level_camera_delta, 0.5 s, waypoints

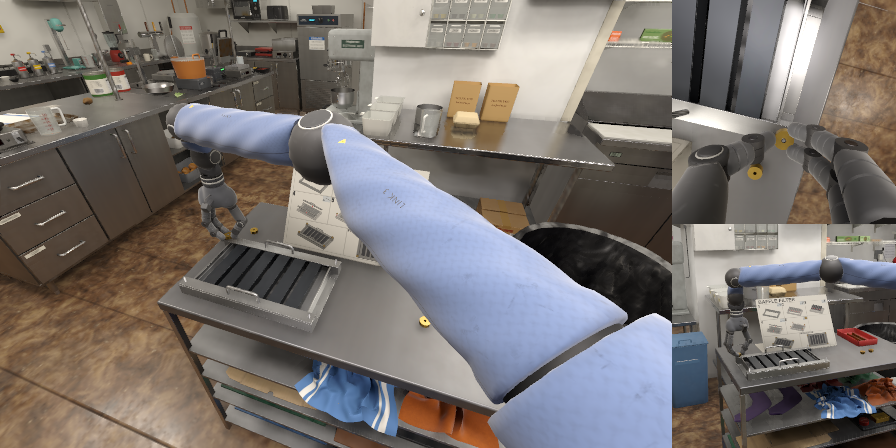R -347 571 747, 0 100 1, -99 0 14, 14, tips 0 -22 175, 15 14 177, -15 14 177. Head -9 35. Camera 634, 0 58 81, 100 0 0

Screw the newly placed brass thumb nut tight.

R499500500500611501486t500510497i500495498m500494498
